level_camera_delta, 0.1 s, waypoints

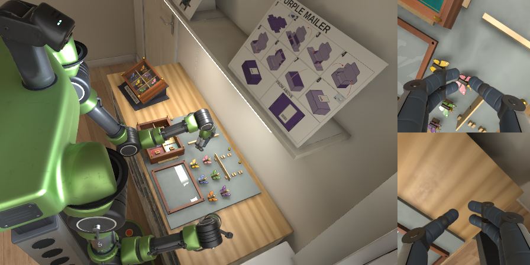R 155 1073 389, 0 100 0, -33 1 -94, 14, tips 0 -16 146, 12 15 147, -12 15 147. L 141 1073 853, -9 99 -10, 63 13 76, 14, tips 0 16 146, 12 -15 146, -12 -15 146. Base. Camera 1982, 8 75 66, 99 -11 0

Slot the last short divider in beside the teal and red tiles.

R500500500500500500499t500500500i500500500m500499500 L549510481499523499499t500500500i500500500m500500500 B500500500
